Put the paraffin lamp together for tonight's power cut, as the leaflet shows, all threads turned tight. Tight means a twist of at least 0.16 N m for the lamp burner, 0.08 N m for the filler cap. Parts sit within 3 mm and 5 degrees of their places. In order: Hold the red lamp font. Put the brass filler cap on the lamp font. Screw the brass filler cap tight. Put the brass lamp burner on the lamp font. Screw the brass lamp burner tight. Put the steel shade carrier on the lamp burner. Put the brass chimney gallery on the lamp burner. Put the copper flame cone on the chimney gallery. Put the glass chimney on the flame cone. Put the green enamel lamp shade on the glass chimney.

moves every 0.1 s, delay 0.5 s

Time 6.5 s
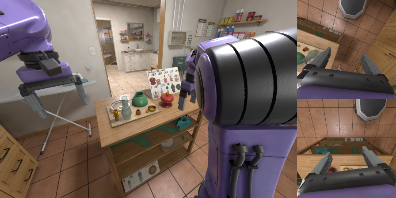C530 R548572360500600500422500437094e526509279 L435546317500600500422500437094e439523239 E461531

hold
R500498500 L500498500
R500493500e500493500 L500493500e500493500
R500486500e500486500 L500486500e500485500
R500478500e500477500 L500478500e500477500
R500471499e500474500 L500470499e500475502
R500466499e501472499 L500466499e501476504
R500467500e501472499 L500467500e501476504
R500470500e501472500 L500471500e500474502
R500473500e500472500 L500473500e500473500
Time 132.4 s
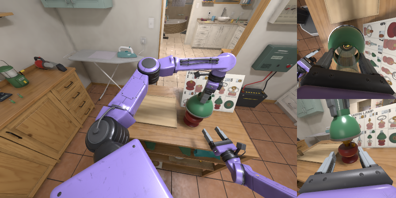C545 R588636325483508598599500517070e599563221 L582608360499600500550500587077e500557350 E557546

L500476500
L500465500
L500456500e505483492
L500450500e507481490
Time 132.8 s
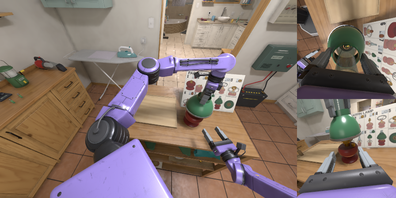C545 R588636324483508598599500517070e598563221 L582609360499600500550500587091e499557350 E557546

L495451502e502482492
L486456505
L473467512
L459480518
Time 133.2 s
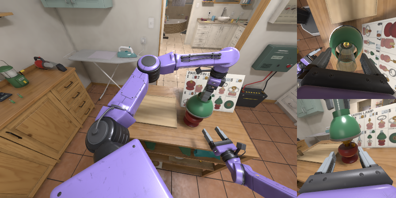C545 R588636324483508598599500517070e598563221 L582599360499600501550500587091e500553348 E557546

L451490522499500499500
L448495523e452505517
L455497520e459507513
L466498514
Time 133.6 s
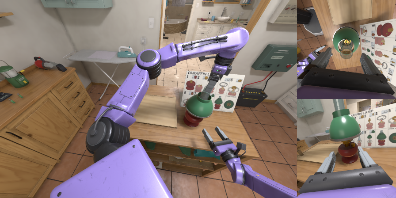C545 R588636325483508598599500517070e598563221 L578584362499600501550500587091e498547347 E557546

L479499509
hold
L496500501
hold
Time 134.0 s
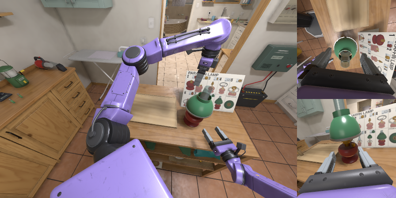C545 R588636324483508598599500517070e599563221 L563581369500600500550500587091e483547351 E557546

L499500500
hold
hold
hold
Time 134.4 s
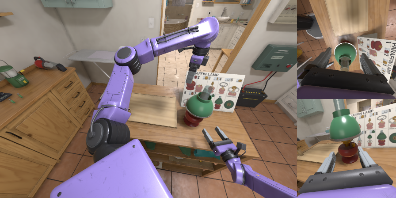C545 R588636324483508598599500517070e599563221 L557580371500600500550500587091e478548353 E557546

hold
hold
hold
hold
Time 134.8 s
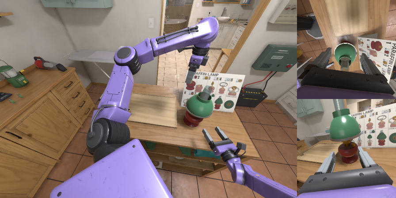C545 R588636324483508598599500517070e599563221 L557580371500600500550500587091e478548353 E557546

hold
hold
hold
hold
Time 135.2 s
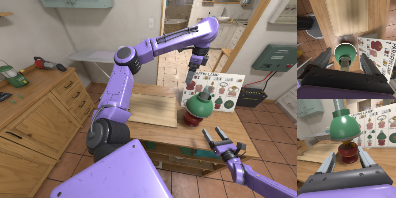C545 R588636324483508598599500517070e599563221 L557580371500600500550500587091e478548353 E557546

done
